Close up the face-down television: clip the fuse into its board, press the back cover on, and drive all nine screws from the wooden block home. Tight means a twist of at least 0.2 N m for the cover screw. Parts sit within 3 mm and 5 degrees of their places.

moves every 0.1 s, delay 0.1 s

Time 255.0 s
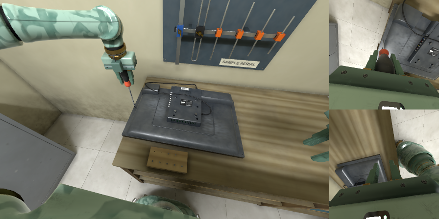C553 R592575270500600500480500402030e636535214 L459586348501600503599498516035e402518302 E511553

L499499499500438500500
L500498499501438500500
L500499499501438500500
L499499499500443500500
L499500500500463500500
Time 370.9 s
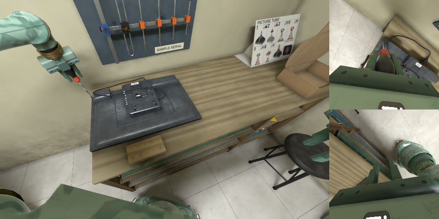C553 R591575270500600500480500402030e635535215 L398587358494598520589496545035e374528280 E511553

L500505500496561510500e499501498
L500505500496562510500
L499505500496562510500
L499505500496561510500
L499505500496562510500
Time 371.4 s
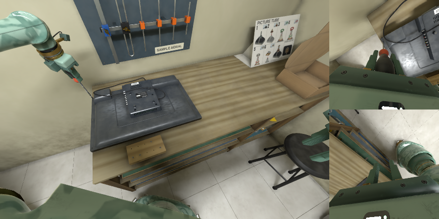C553 R591576271500600500480500402030e635536215 L398587358497598517580513442035e375530280 E511553

L499505500496561510500
L499505500496561510500e502501503
L499505500496561510500
L499505500496561510500
L499505500496561510500
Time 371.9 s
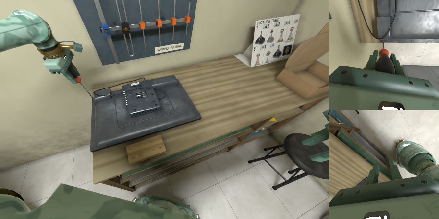C553 R591576271500600500480500402030e635536215 L398587357496599514485513402035e376531282 E511553

L498505500496562510500
L498505501496562510500
L498505501496562510500e500502500
L499505501496562510500e500501500
L499505501497561510500
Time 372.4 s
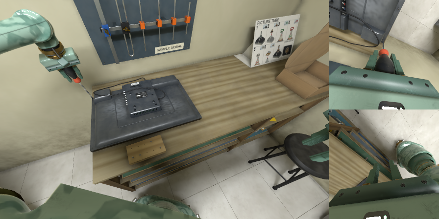C553 R591576271500600500480500402030e635536215 L398587357492599513405496469035e376532282 E511553

L499505501496561510500
L499505501496561509500
L499504501496558509500
L499500500497537506500
L499496499499512501500
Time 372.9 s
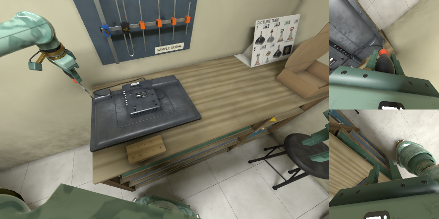C553 R591576271500600500480500402030e636535214 L398587357490598516421482559035e375534281 E511553

L500496499501480496500
L501496499503455492500e501494501
L501499499504442491500e502493503
L501499499504440490500
L500499499504440490500
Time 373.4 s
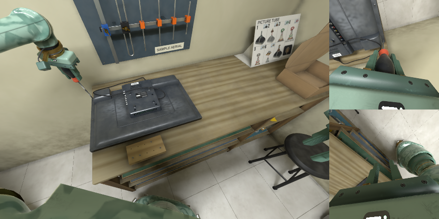C553 R591575270500600500480500402030e636535214 L398586357492599514401493491035e376532281 E511553

L500499499504440490500
L501499499504440490500
L501499500504440490500e500496500
L501499500504440490500
L500499500504441490500
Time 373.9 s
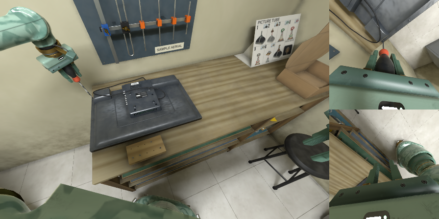C553 R591575270500600500480500402030e636535214 L399586357495599514462511408035e375531281 E511553

L500500500504440490500
L500499500504439490500e499494498
L501499500503440490500
L501499500504440490500
L500500500504441490500
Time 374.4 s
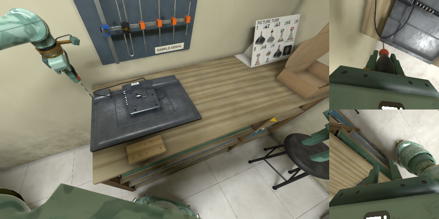C553 R592576271500600500480500402030e636535214 L399587357497599517565515426035e375529280 E511553

L499499500504440490500
L500499500504440490500
L500499500504440490500e499495498
L499499500504440490500
L499498500504440490500
